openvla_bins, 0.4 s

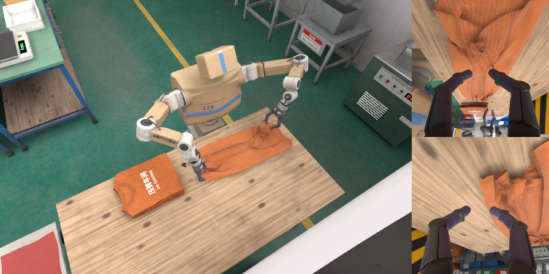R -8 212 1386, 29 56 77, 13 -82 55, 36, tips 0 -27 146, 0 26 147. L 399 -74 1539, -33 68 66, 54 71 -46, 31, tips 0 24 146, 0 -23 146. Base. Camera 2178, 1 -55 -83

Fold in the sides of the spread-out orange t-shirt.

124 121 136 129 117 113 54 128 130 128 128 124 127 128 128 128 128 128 128 62 128 128 128 128 128 128 128 128 128
